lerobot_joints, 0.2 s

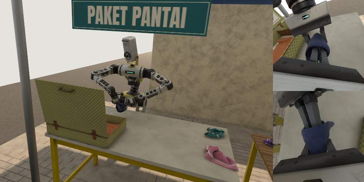R joints 84 19 -105 87 106 -54 -51, 416 36 96, -16 42 -89, 93 36 0, 39. L joints 77 55 -114 116 -165 1 -162, 408 55 123, 33 -82 -46, -87 -9 -48, 7. Torso joints 454. Base. Camera 2054 746 808, -91 -31 -28, -34 94 6
{"right_j1.pos": 83.6, "right_j2.pos": 19.3, "right_j3.pos": -105.1, "right_j4.pos": 87.2, "right_j5.pos": 106.2, "right_j6.pos": -53.8, "right_j7.pos": -51.3, "right_grip.pos": 35, "left_j1.pos": 76.6, "left_j2.pos": 54.8, "left_j3.pos": -113.9, "left_j4.pos": 115.8, "left_j5.pos": -164.5, "left_j6.pos": 0.6, "left_j7.pos": -161.9, "left_grip.pos": 7, "t1.pos": 453.6, "forward.pos": 0.0, "left.pos": 0.0, "turn_left.pos": 0.0}

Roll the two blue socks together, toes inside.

{"right_j1.pos": 83.4, "right_j2.pos": 19.5, "right_j3.pos": -104.9, "right_j4.pos": 86.9, "right_j5.pos": 106.4, "right_j6.pos": -53.9, "right_j7.pos": -51.8, "right_grip.pos": 34, "left_j1.pos": 76.5, "left_j2.pos": 54.6, "left_j3.pos": -113.8, "left_j4.pos": 115.7, "left_j5.pos": -164.5, "left_j6.pos": 0.7, "left_j7.pos": -161.9, "left_grip.pos": 9, "t1.pos": 453.6, "forward.pos": 0.1, "left.pos": 0.0, "turn_left.pos": 0.0}
